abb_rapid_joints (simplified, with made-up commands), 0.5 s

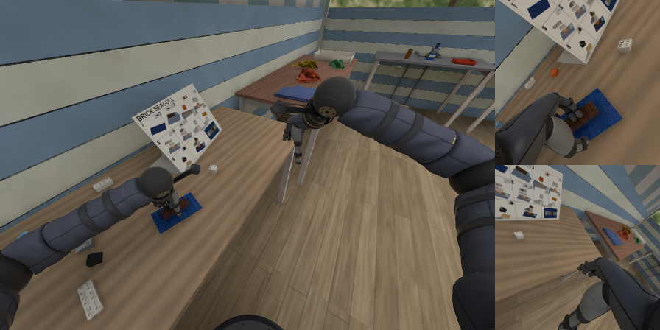R joints 86 50 -68 114 -117 90 -122, 546 -196 242, 0 0 -100, 100 0 0, 96, tips 15 -12 123, 21 106 124, 4 106 125, -13 107 122, -28 104 102. L joints 53 43 -62 115 38 -102 89, 504 198 48, -12 -9 -99, -84 -53 15, 36, tips 15 -20 124, 23 -71 124, 6 -71 123, -10 -40 66, -21 -40 58. Torso joints 603. Base. Camera 131 -10 562, 74 -8 -67, -11 -99 0
T_ROB_R: MoveAbsJ [86.2,49.9,-67.9,113.5,-117.2,90.3,-121.5], v10, fine, tool0;
T_ROB_R: g_MoveTo 96.0;
T_ROB_R: Set_thumb [14.9,-12.0,123.1];
T_ROB_R: Set_index [21.1,105.6,124.2];
T_ROB_R: Set_middle [3.9,106.3,125.3];
T_ROB_R: Set_ring [-12.5,106.7,121.6];
T_ROB_R: Set_little [-28.2,104.3,102.2];
T_ROB_L: MoveAbsJ [53.3,42.9,-61.7,114.9,37.8,-102.4,89.1], v10, fine, tool0;
T_ROB_L: g_MoveTo 35.9;
T_ROB_L: Set_thumb [14.7,-20.0,124.1];
T_ROB_L: Set_index [23.1,-70.7,124.4];
T_ROB_L: Set_middle [6.0,-71.1,123.5];
T_ROB_L: Set_ring [-9.7,-39.9,65.6];
T_ROB_L: Set_little [-21.2,-39.5,58.3];
Set_torso [603.1];
Set_base [0.0,0.0,0.0];

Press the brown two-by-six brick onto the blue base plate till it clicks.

T_ROB_R: MoveAbsJ [86.1,49.9,-67.9,113.6,-117.2,90.2,-121.5], v10, fine, tool0;
T_ROB_L: MoveAbsJ [51.1,42.5,-63.0,112.8,36.5,-99.6,89.1], v40, fine, tool0;
T_ROB_L: g_MoveTo 42.9;
T_ROB_L: Set_thumb [14.9,-20.3,124.1];
T_ROB_L: Set_index [24.1,-78.1,126.3];
T_ROB_L: Set_middle [6.8,-77.0,126.7];
T_ROB_L: Set_ring [-9.8,-39.9,65.7];
T_ROB_L: Set_little [-20.9,-39.6,58.6];
Set_torso [601.8];
